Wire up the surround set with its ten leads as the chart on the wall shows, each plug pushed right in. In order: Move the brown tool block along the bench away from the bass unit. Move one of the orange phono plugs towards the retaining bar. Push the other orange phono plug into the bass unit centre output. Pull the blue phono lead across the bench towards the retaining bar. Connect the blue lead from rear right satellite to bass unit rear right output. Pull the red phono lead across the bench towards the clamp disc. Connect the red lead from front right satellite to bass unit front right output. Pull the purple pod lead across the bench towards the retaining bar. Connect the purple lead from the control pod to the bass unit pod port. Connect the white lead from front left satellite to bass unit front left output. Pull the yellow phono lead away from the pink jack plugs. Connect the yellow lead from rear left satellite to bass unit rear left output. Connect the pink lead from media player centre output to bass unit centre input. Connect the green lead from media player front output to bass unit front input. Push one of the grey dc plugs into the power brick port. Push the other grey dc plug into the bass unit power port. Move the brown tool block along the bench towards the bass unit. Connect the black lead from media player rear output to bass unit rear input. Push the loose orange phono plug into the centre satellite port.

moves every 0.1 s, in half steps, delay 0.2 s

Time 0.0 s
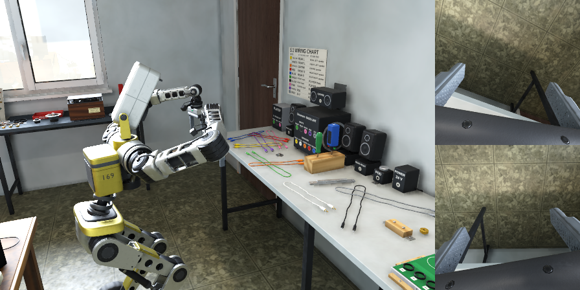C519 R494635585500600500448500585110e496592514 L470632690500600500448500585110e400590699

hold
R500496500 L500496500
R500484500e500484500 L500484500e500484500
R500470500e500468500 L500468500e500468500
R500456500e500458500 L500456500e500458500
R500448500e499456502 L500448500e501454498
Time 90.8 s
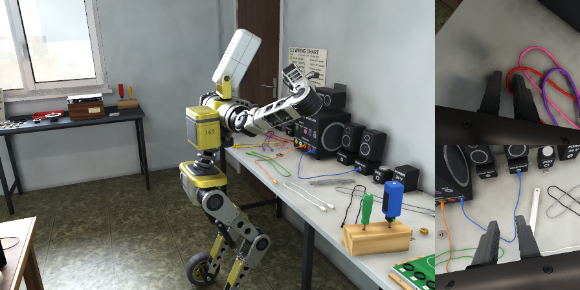C519 R605593618553582523540500408024e576563535 L573674816535588531567500426016e498601760

hold
hold
hold
L501498498
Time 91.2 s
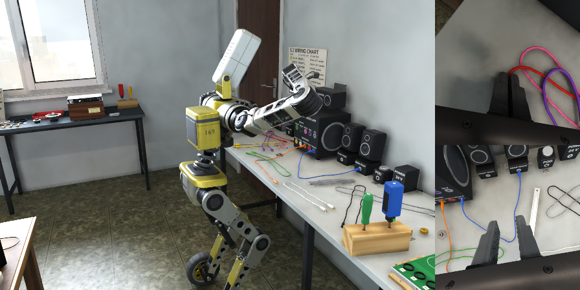C519 R605593618553582523540500408024e576563535 L573674816535588531567500426002e498601760

L500480500501500498500
L498456503505500496500
L498440503506500495500
L498430503505500493500
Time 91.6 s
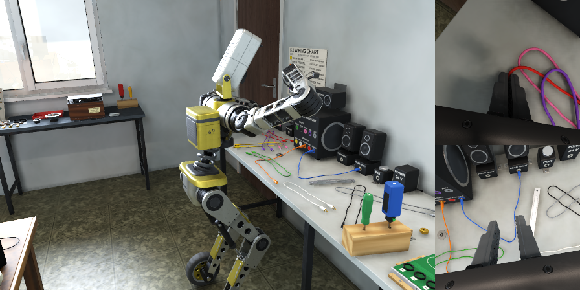C519 R606593618552582523540500408024e576563535 L573671816535588532567500426002e497600761

L498418503506500492500
L497406505508500491500
L497400505508500491500
L497400505508500491500e474472499
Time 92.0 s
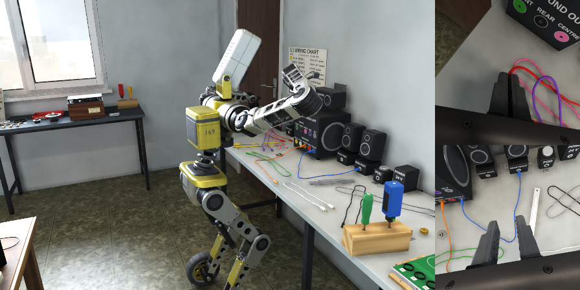C519 R605593618552582523540500408024e576563535 L573654817540584536567500426002e490595761

L495400507508500491500
L495400507508500491500
L494402508508500491500
L494402508508500491500
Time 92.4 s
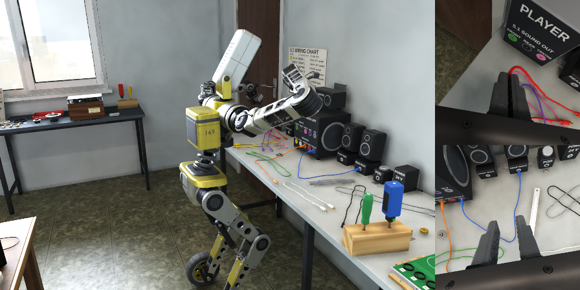C519 R605593618552582523540500408024e576563535 L572632818546579542567500426002e484590761

L494402508507500490500
L494400508508500491500
L493400510508500491500
L496400509508500491500
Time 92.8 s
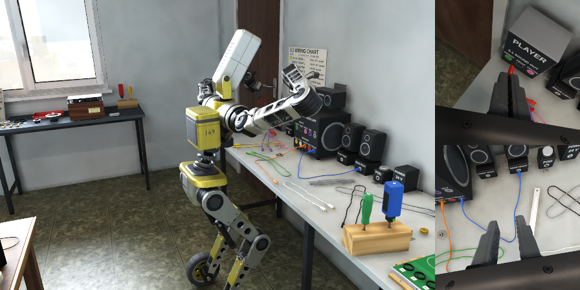C519 R605593618553582523540500408024e576563535 L570610820551573546567500426002e481587761

L494402508508500491500
L494408508508500491500e509472497
L495442507e505478496
hold
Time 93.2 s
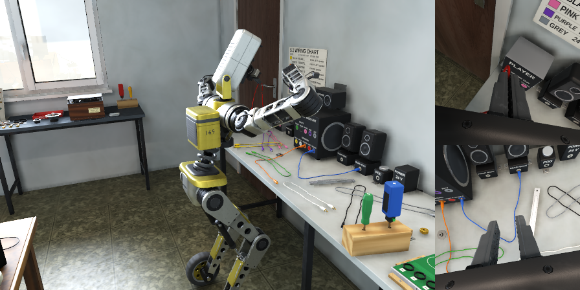C519 R605593618553582523540500408024e576563535 L569589822556566551567500426002e482583760

hold
hold
hold
hold
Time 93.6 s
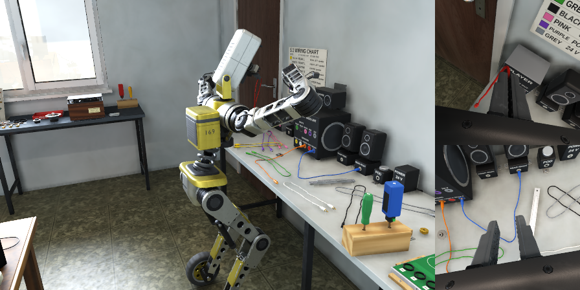C519 R605593618553582523540500408024e576563535 L569584822556565552567500426002e482580760

hold
hold
hold
hold
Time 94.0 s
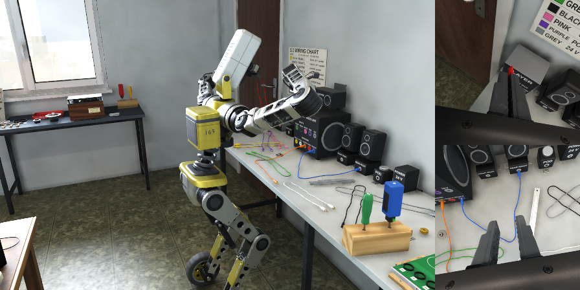C519 R605593618553582523540500408024e576563535 L569584822556565551567500426002e482580760

hold
hold
hold
hold
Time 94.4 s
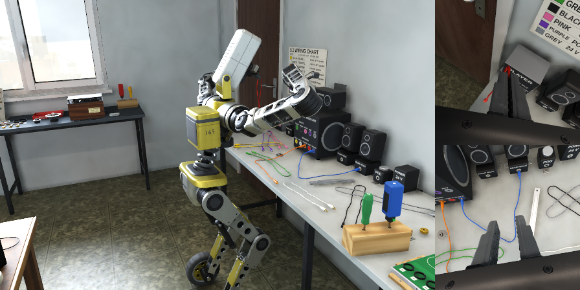C519 R605593618553582523540500408024e576563535 L569584822556565551567500426002e482580760

hold
hold
hold
hold
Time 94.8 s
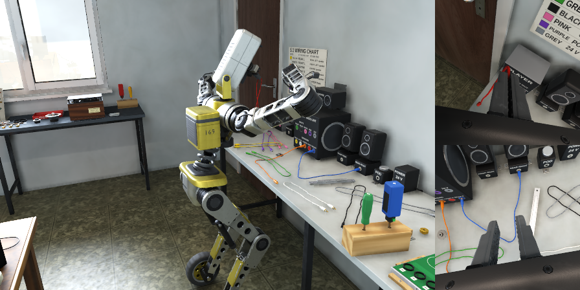C519 R605593618553582523540500408024e576563535 L569584822556565551567500426002e482580760

hold
hold
hold
hold
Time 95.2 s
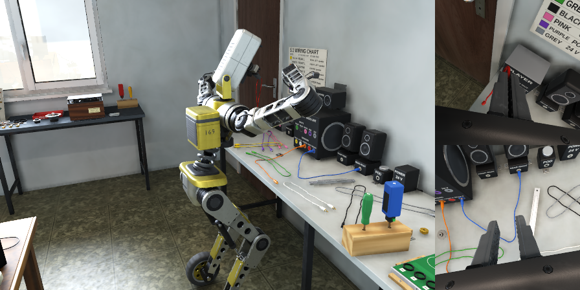C519 R605593618553582523540500408024e576563535 L569584822556565551567500426002e482580760

hold
hold
hold
hold
